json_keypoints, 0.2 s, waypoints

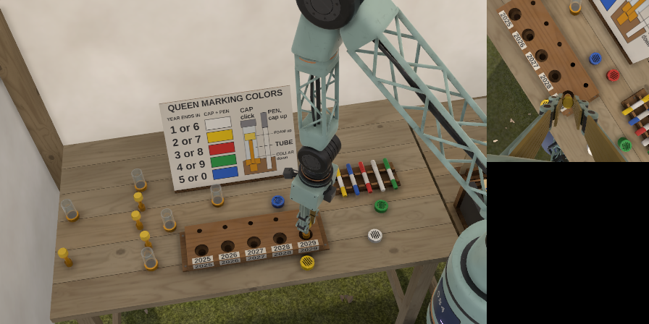R 423 -339 108, 6 -5 -100, -65 -76 0, 27. Base. Camera 656 580 1540, -4 -64 -77, -99 14 -6
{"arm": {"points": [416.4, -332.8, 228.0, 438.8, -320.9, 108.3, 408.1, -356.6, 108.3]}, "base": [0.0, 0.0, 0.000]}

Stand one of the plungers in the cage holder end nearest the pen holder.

{"arm": {"points": [417.9, -334.4, 224.0, 438.0, -325.2, 104.3, 412.0, -355.5, 104.3]}, "base": [0.1, 0.0, 0.000]}
